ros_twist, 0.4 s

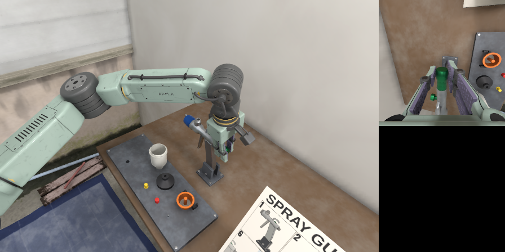R 829 -98 989, 22 2 -98, -97 -9 -22, 24. Base. Camera 479 -380 1466, 45 60 -67, 83 -56 5

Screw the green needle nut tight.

twist: {linear: {x: 0.004, y: 0.001, z: -0.001}, angular: {x: -0.04, y: 0.60, z: -0.01}}
gripper: {position: 0.015}
cmd_vel: {linear: {x: 0.000, y: 0.000}, angular: {z: 0.000}}
